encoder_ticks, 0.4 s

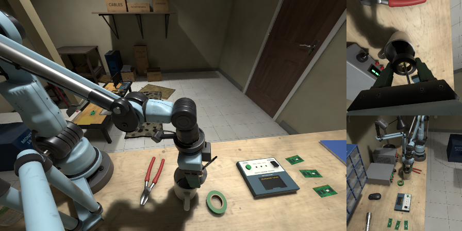R joints 52 5 121 -1 78 5, 232 -300 120, 12 -17 -98, 83 56 0, 59. Camera 61 -380 477, 55 55 -63, 71 -71 0
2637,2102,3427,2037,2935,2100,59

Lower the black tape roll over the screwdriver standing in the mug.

2637,2102,3429,2038,2935,2099,82
